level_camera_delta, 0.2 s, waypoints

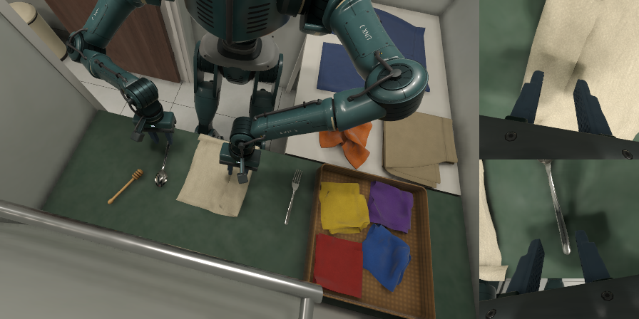R -226 678 324, 0 99 -15, -100 1 4, 36. L 25 673 212, -3 99 -17, -98 0 21, 35. Base. Camera 1530, 4 93 36, 100 -5 0

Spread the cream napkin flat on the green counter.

R500500500500500500500 L500500500500500500500 B500500500
